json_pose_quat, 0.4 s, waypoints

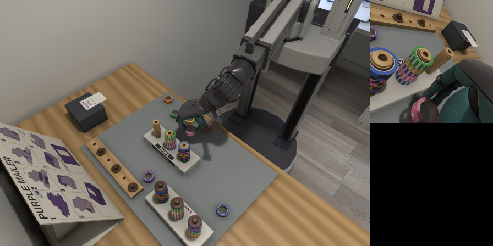R 636 -44 90, -1 0 -100, 44 -90 0, 31, tips 15 23 121, 25 68 123, 6 68 123, -8 29 69, -16 30 59. Base. Camera 1087 303 805, -49 -41 -77, -62 78 -1
{"arm": {"position": [0.636, -0.044, 0.090], "rotation": [0.001, -0.974, -0.228, 0.007], "gripper": 0.031, "thumb": [0.015, 0.023, 0.121], "index": [0.025, 0.068, 0.123], "middle": [0.006, 0.068, 0.123], "ring": [-0.008, 0.029, 0.069], "little": [-0.016, 0.030, 0.059]}, "base": [0.000, 0.000, 0.000]}

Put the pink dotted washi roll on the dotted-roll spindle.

{"arm": {"position": [0.662, -0.084, 0.161], "rotation": [0.000, -0.860, -0.511, 0.004], "gripper": 0.016, "thumb": [0.016, 0.036, 0.118], "index": [0.024, 0.062, 0.122], "middle": [0.006, 0.061, 0.121], "ring": [-0.008, 0.028, 0.065], "little": [-0.016, 0.031, 0.057]}, "base": [-0.001, 0.000, 0.000]}
